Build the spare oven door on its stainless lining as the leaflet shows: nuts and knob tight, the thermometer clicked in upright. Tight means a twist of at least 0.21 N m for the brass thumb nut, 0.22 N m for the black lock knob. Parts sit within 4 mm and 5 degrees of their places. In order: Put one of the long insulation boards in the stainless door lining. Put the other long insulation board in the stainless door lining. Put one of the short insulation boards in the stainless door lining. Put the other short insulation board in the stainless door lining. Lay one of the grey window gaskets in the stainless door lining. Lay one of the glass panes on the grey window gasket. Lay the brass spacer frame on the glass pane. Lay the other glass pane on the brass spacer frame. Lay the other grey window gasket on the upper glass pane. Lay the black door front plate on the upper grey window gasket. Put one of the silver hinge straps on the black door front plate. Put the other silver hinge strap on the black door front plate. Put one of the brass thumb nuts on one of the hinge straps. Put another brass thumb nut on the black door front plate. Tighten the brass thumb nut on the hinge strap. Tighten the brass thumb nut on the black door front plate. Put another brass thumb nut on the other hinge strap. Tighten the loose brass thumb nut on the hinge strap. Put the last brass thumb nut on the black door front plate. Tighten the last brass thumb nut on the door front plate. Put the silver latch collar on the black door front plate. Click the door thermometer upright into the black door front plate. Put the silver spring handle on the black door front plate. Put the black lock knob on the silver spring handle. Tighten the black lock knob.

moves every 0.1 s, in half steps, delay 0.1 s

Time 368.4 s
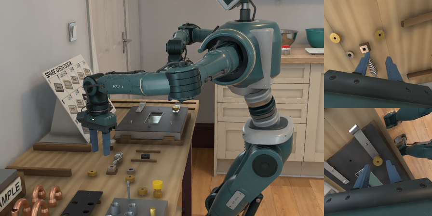C516 R511614671500600500586500449040e527554745 L450624559501600501420500560041e512559520

L484524472
L494512489
L499502498500498500500
hold
hold
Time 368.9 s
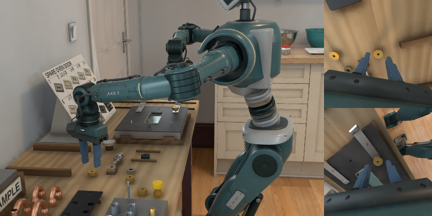C516 R511614671500600500586500449040e527554745 L444629547500600500418500558041e512560520

L499512503
L497530503
L499542503
L501540502500500500476
L500528500
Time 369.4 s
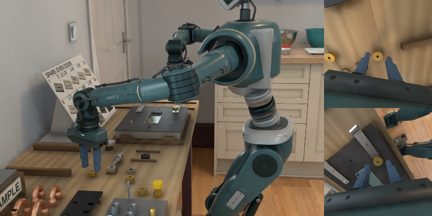C516 R511614671500600500586500449040e527554745 L443634548500600501418500557041e511561521

L498512501
hold
hold
R500512500 L504488511
R500530500 L508468529500498500500
